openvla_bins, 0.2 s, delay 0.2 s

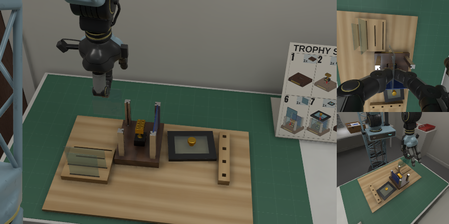R -163 -63 1069, -3 63 77, 11 -77 63, 0, tips 0 -11 175, 30 100 174, 0 8 177, -30 96 176. Camera 963, 3 -72 -70

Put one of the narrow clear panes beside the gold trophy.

154 116 146 128 128 128 0 128 128 128 128 128 128 128 128 128 128 128 128
